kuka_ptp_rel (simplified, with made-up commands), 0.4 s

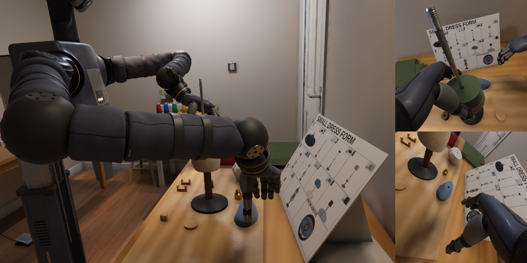R joints 63 67 -76 88 110 -53 -55, 528 -333 941, 0 0 -100, 46 89 0, 96, tips 15 -12 123, 21 106 124, 4 106 125, -12 107 122, -28 104 103. L joints 93 21 -100 124 44 -72 122, 443 -74 1058, 0 -43 -90, -100 -1 0, 96, tips 15 11 123, 21 -99 126, 4 -104 125, -13 -105 121, -28 -103 103. Torso joints 763. Base. Camera 394 -878 1270, 3 97 -25, 100 -5 -8

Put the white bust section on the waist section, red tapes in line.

R: PTP_REL {A1 0.25, A2 0.03, A3 0.09, A4 -0.02, A5 0.04, A6 -0.33, A7 0.13}
L: PTP_REL {A1 1.35, A2 12.34, A3 -1.57, A4 3.74, A5 1.02, A6 6.57, A7 -6.79}
SET_torso({t1 -2.8})
